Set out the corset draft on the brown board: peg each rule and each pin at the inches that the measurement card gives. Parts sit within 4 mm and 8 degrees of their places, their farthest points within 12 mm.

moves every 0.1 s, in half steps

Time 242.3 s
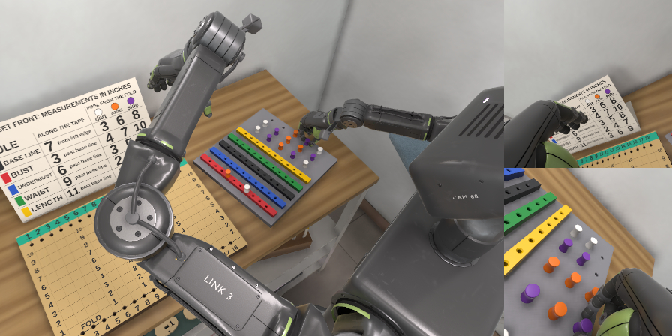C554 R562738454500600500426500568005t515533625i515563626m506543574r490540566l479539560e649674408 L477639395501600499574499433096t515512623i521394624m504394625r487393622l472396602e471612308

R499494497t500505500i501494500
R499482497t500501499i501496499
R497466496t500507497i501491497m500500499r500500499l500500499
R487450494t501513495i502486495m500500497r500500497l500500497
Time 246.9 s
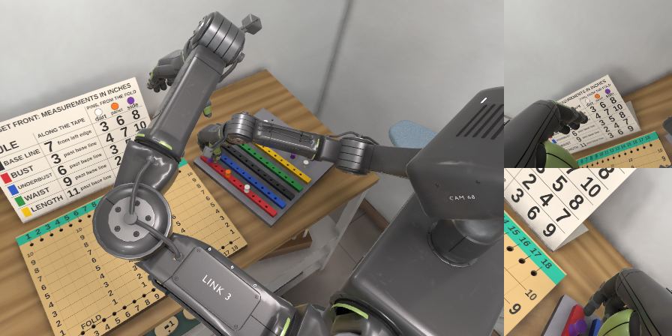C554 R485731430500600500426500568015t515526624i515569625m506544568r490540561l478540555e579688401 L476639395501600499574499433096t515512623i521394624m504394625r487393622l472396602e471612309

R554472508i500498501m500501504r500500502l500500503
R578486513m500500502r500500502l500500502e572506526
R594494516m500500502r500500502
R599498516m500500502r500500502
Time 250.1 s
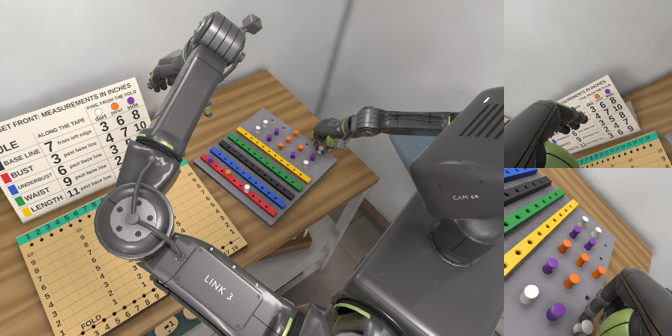C554 R571736445500600500427500568003t515532625i516557626m506544574r490540566l479539560e658664407 L477639395501600499574499433096t515512623i521394624m504394625r487393622l472396602e471612308

R490450489t501510497i502489496m500500498r500500497l500500498
R477442478t502517494i503484493m500500497l500500497
R455454460t502517494i503484493m500500497r500500497
R434474444t502518494i503483493m500500497r500500497l501501497
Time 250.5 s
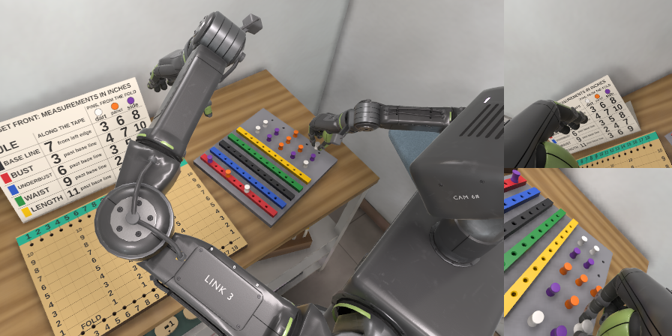C554 R564727439500600500426500568001t515533624i516555625m506544571r490540563l479539557e657663408 L477639395501600499574499433096t515512623i521394624m504394625r487393622l472396602e471612308

R425490435m500500497r500500497
R425496435m500500497l501501498
R425498435m500500497r500500497l500500498
R426498438
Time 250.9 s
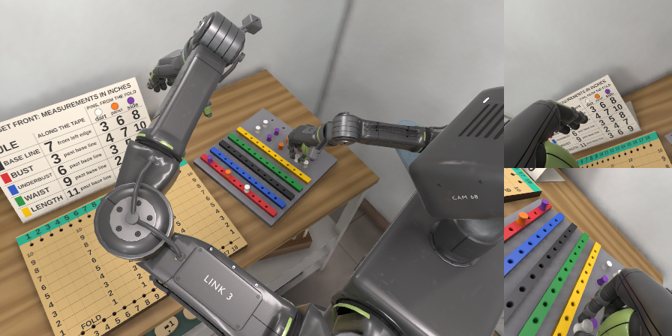C554 R547726426500600500426500568001t515534624i518555626m506544567r490540560l479540554e644680406 L476639395501600499574499433096t515512623i521394624m504394625r487393622l472396602e471612308

R427498436t503517494m500500497r500501497l500500498
R427500436
R426502438m500500497r500501498l500501498
R429508439
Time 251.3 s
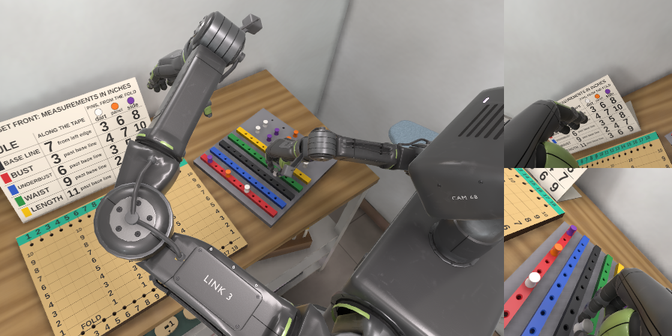C554 R531727413500600500426500568001t515534624i518556626m507544564r490541557l478541552e626693402 L477639395501600499574499433096t515512623i521394624m504394625r487393622l472396602e471612309

R446516452
R465522467t504517495m500501499r500501499l500501499
R485514484
R496504494
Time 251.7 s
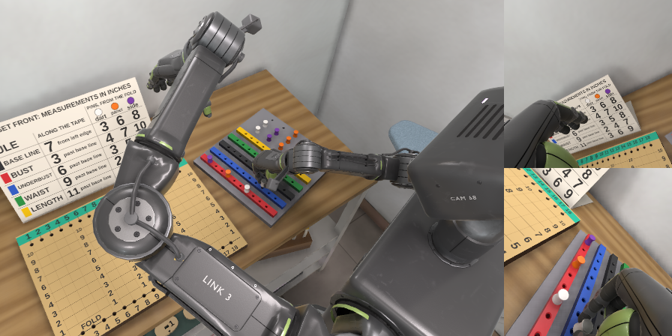C554 R524730407500600500426500568001t516534624i518556626m507545563r490542556l478542551e617698398 L476639395501600499574499433096t515512623i521394624m504394625r487393622l472396602e471612309

Rt503517494r499502499
hold
hold
hold
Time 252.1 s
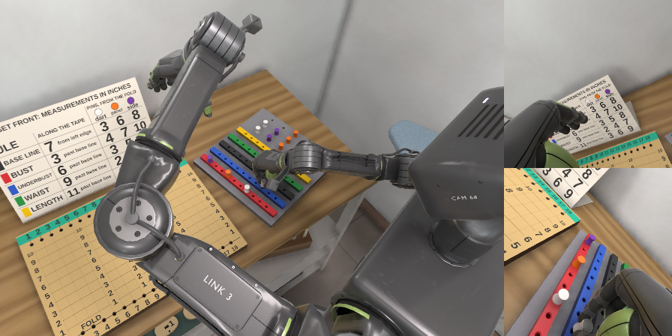C554 R524731407500600500426500568001t516534624i518556626m507545563r490543555l478542551e617698398 L477639395501600499574499433096t515512623i521394624m504394625r487393622l472396602e471612309

R500502500
R499508502e502496505
R499512502
R500514500
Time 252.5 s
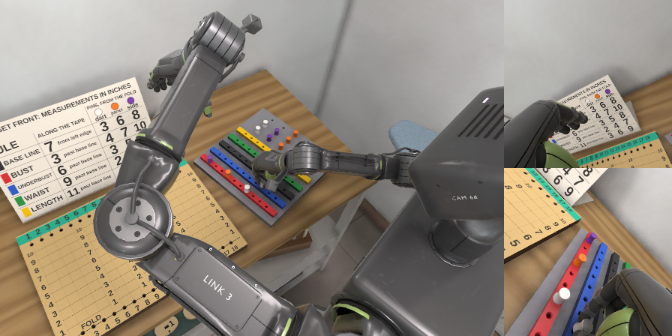C554 R524733408500600500426500568001t516534624i518556626m507545563r490543555l478542551e618698398 L477639395501600499574499433096t515512623i521394624m504394625r487393622l472396602e471612309

R501518498
R502518496
R502514496
hold
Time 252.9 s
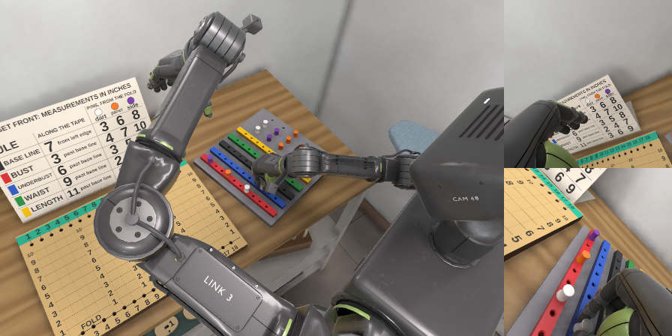C554 R524735407500600500426499568002t516534624i518555626m507545563r490543555l478542551e618698397 L477639395501600500574499433096t515512623i521394624m504394625r487393622l472396602e471612309

Rt504517494
hold
Rt503513496i500487495
Rt501505499i500496499
R501502498t500499500i501501500
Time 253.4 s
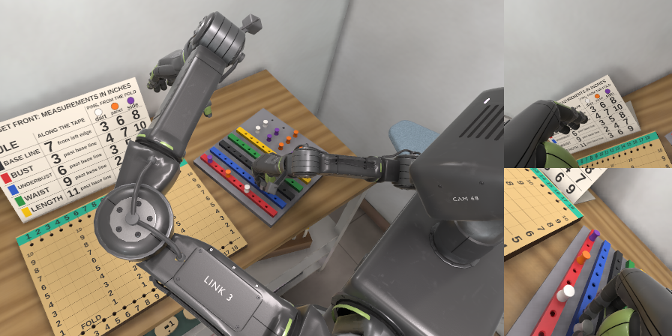C554 R524735407499600500426499568002t516533624i516555626m507545563r490543555l478542551e618698397 L477639395501600499574499433096t515512623i521394624m504394625r487393622l472396602e471612309

Rt500497500i501503500
R502500496t500496500i501505500
R502498496t499492500i499512500m500499505r500498504l501498503
R502494496t499492500i498513500m500499506l500499503
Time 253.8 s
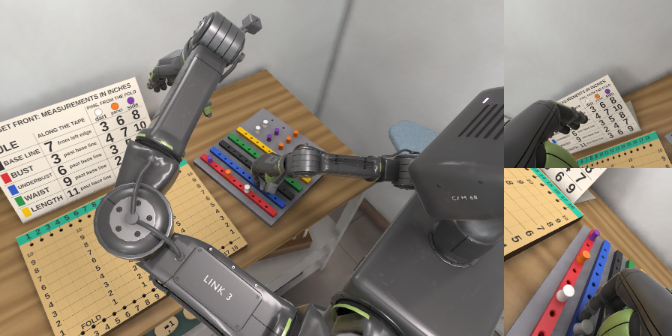C554 R524735408500600500426500568009t516528624i518560625m507545564r490543556l478542551e618698397 L476639395501600499574499433096t515512623i521394624m504394625r487393622l472396602e471612309

R502476496t499493499i498512499m500500506r500498507l500499504
R504458502t499501500i498503500m500500506r500500504l500499502
R514460522t500503500i499498500m500500505r500500503l501497504
R524474547m500499504r500500502l501498503
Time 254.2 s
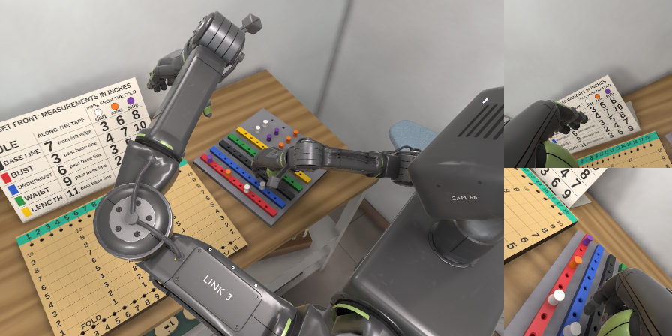C554 R525729409500600500426500568017t515525624i515570625m507544572r490541562l478540556e619697400 L476639395501600499574499433096t515512623i521394624m504394625r487393622l472396602e471612309

R535486566t500502500i500497500r500500502l501499503
R541494575r500500502
R544498579r500500502
R543496581l500501501
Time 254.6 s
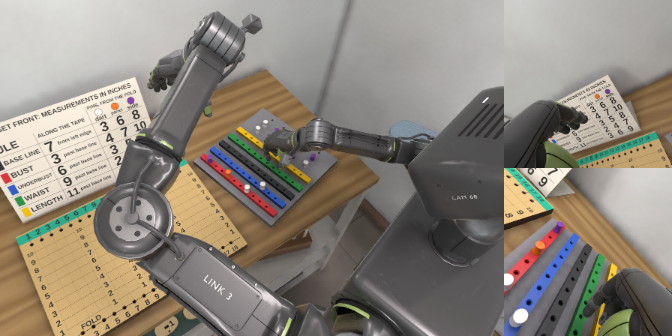C554 R533728425500600500426500567014t515526624i515567625m507543574r490541565l479538559e628690405 L477639395501600499574499433096t515512623i521394624m504394625r487393622l472396602e471612309

R542496578r500499501
R542496578e533460523
R542498578
R541496580
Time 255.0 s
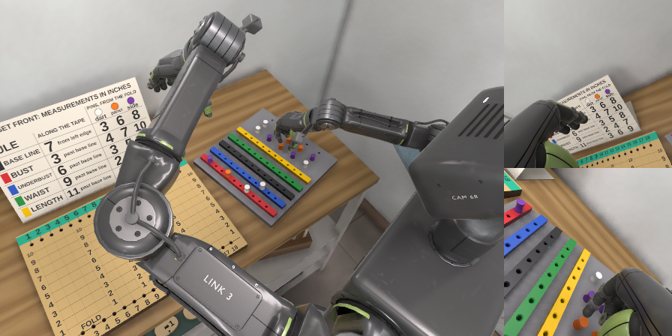C554 R542728443500600500426500568014t515526624i515567625m507543574r490540566l478539559e635681410 L477639395501600499574499433096t515512623i521394624m504394625r487393622l472396602e471612308

R542500578
R541504575
R534516559
R521526539
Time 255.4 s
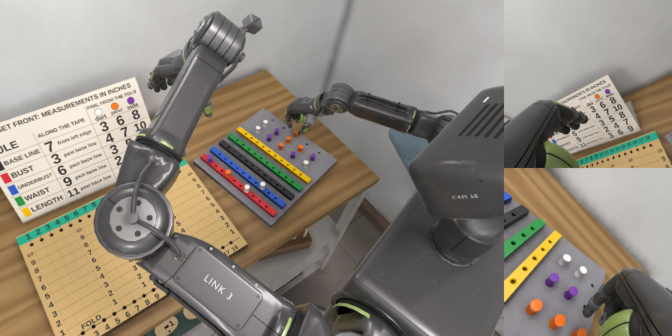C554 R551730460500600500426500568014t515526624i515567625m507543574r490540566l478539559e639677412 L477639395501600499574499433096t515512623i521394624m504394625r487393622l472396602e471612308

R509532518
R503532504
R502526496
R500518496
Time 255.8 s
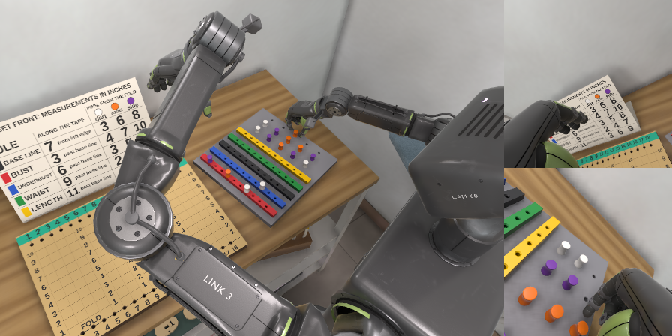C554 R552737462500600500426500568014t515526624i515567625m507543574r490540566l478539559e638679411 L476639395501600499574499433096t515512623i521394624m504394625r487393622l472396602e471612308

hold
R500502496
hold
hold
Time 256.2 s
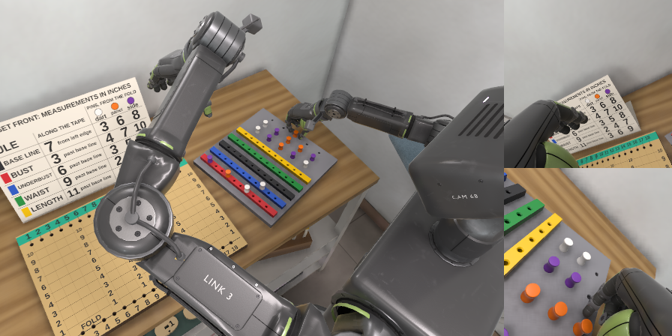C554 R552739462500600500426500568014t515526624i515567625m507543574r490540566l479539559e637679410 L477639395501600499574499433096t515512623i521394624m504394625r487393622l472396602e471612308

R501496498t500505500i500495500
hold
R501498498i500495500
Rt500504500i500495500
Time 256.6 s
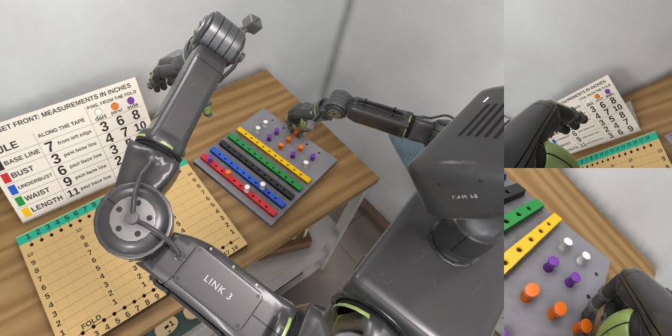C554 R552739462500600500426500568007t515531624i515562626m507543574r490540566l478539559e637679410 L477639395501600499574499433096t515512623i521394624m504394625r487393622l472396602e471612308

Rt500504500i501495500
Rt500504500i501495500
Rt500504500i501494500
Rt500504499i500495499
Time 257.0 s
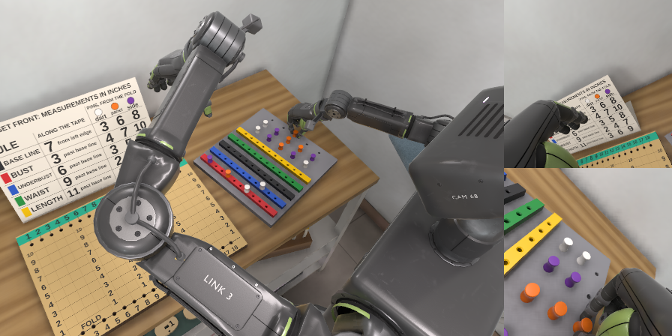C554 R552739462500600500426500568002t515533625i516558626m507543574r490540566l478539559e637679410 L477639395501600499574499433096t515512623i521394624m504394625r487393622l472396602e471612308

Rt501510497i502489496m500500498r500500498l500500498
Rt502516494i503484493m500500497r500500497l501500497
Rt502517494m500500497
Rt502518493i503483493m500500497r500500497l501501497
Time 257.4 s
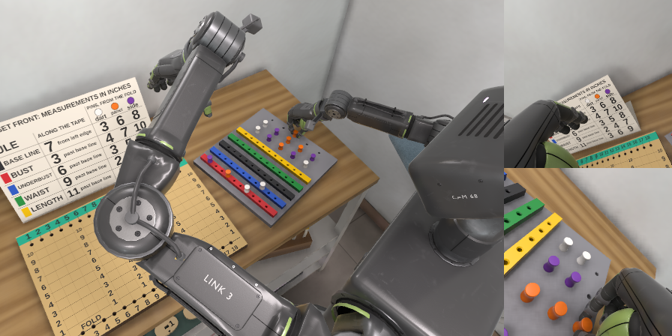C554 R552739462500600500426500568000t515535624i517557625m507543571r490540563l479539557e637679410 L477639395501600499574499433096t515512623i521394624m504394625r487393622l472396602e471612308

Rt502518494i502483493m500500497r500500497
Rm500500497l500500498
R499494497m500500497r500500497l500500498
R499480497
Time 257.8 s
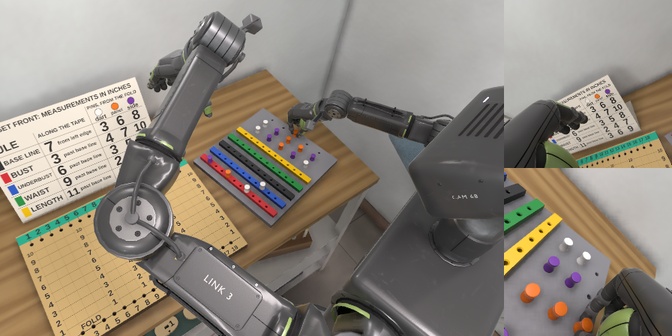C554 R552738462500600500426500568000t514535624i516557625m507544567r490540560l479540554e637679410 L477639395501600499574499433096t515512623i521394624m504394625r487393622l472396602e471612308

R500464496t504517494m500500497r500501497l500501498
R493450488
R482442473
R463454451t503518494m500501498r500501499l500501499
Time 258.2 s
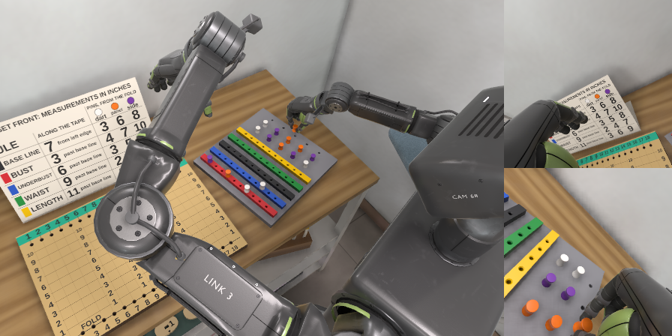C554 R549728459500600500426500568001t515535624i516557625m507544565r490541558l478541552e638677412 L477639395501600499574499433096t515512623i521394624m504394625r487393622l472396602e471612308

R446474432
R439490424
R439496424m500501499r500501499l500500499
R442498423
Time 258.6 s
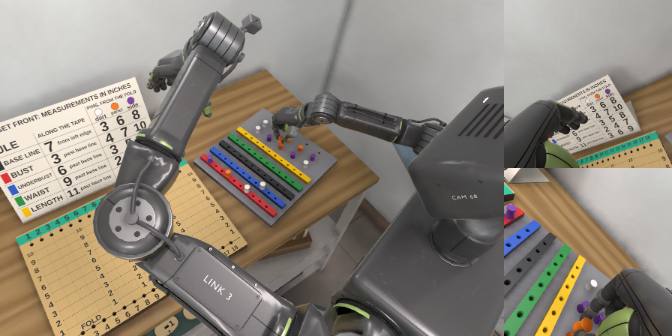C554 R536726443500600500426500568001t515535624i516557625m507545563r490542557l478542551e631683410 L476639395501600499574499433096t515512623i521394624m504394625r487393622l472396602e471612308

R442498423
R439496424
R439498424
R440502422
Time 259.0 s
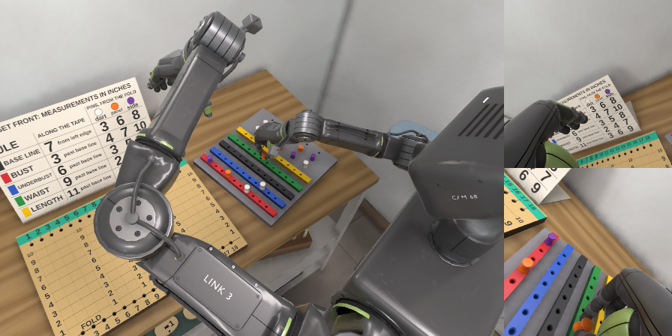C554 R523726426500600500426500568001t515535624i516557625m507545563r490542556l478542551e619691406 L477639395501600499574499433096t515512623i521394624m504394625r487393622l472396602e471612309

R444508427e443524479
R457518442
R472522462
R487516481
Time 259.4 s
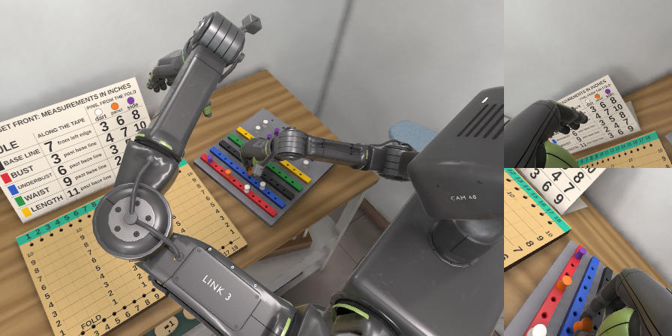C554 R515730416500600500426500568001t515535624i516557625m507545563r490542556l478542551e609695402 L476639395501600499574499433096t515512623i521394624m504394625r487393622l472396602e471612309

hold
hold
hold
hold
hold
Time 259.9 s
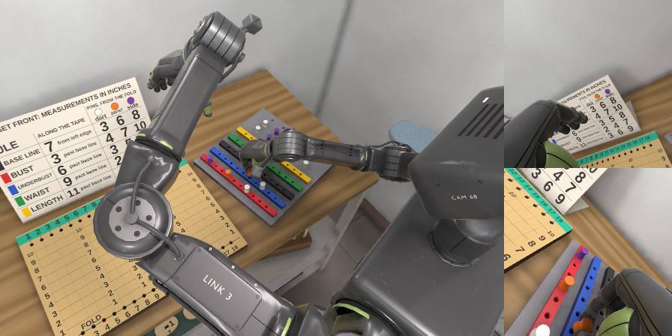C554 R515730416500600500426500568001t515535624i516557625m507545563r490542556l478542551e609696401 L477639395501600499574499433096t515512623i521394624m504394625r487393622l472396602e471612309

R501502498
R501508498
R501514498
R501516498
